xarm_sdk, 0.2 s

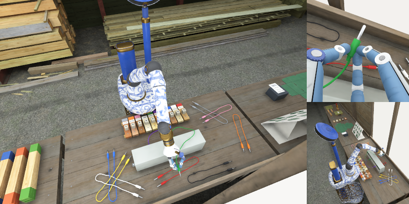R 716 72 168, 63 7 -78, -12 -98 -18, 6, tips 0 -23 146, 7 1 148, -3 1 145. Base. Camera 952 -113 1092, -61 18 -77, 31 95 -3
arm.set_servo_cartesian([715.6, 72.4, 167.8, -166.8, -37.2, -15.3])
arm.set_gripper_position(37)
arm.move_thumb(0.0, -23.4, 146.1)
arm.move_index(6.9, 1.0, 148.2)
arm.move_middle(-3.0, 0.7, 145.3)
base.move(0.0, 0.0, 0.0)

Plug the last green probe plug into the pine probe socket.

arm.set_servo_cartesian([715.5, 72.5, 168.0, -166.8, -37.2, -15.3])
arm.set_gripper_position(77)
arm.move_thumb(0.0, -11.1, 141.0)
arm.move_index(-15.2, -8.3, 133.9)
arm.move_middle(13.2, -7.4, 134.1)
base.move(8.7, -57.0, 0.0)
